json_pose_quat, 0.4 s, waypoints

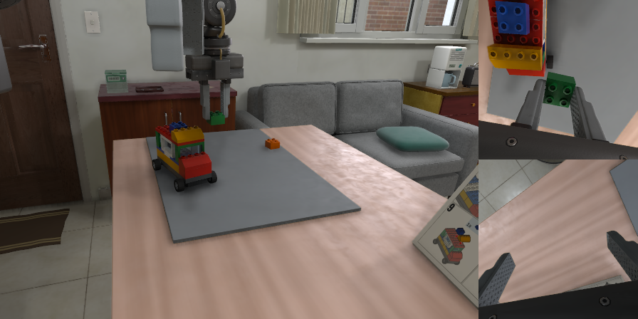R 457 -74 1162, 0 0 -100, 0 100 0, 110. L 450 339 998, 1 0 -100, 90 43 1, 30. Base. Camera 510 -375 1184, -1 92 -38, 100 2 2
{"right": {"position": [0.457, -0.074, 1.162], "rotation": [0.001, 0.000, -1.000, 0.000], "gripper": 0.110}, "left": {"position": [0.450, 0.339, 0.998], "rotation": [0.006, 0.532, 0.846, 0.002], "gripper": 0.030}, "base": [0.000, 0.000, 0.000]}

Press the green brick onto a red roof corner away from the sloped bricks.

{"left": {"position": [0.350, 0.384, 0.997], "rotation": [0.001, 0.477, 0.879, -0.001], "gripper": 0.019}}
